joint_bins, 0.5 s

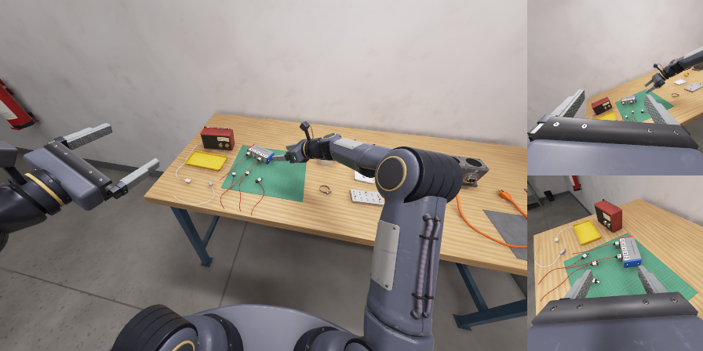R joints -13 47 -11 72 58 37 87, 685 -14 145, 49 69 -53, 82 -58 0, 83. L joints -19 -48 -21 122 21 31 101, 334 300 409, 93 -36 -7, -36 -85 -39, 110. Torso joints 471. Camera 53 8 635, 71 6 -70, 9 -100 0

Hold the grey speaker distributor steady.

131 204 119 26 118 144 162 192 128 128 128 128 128 128 128 255 128
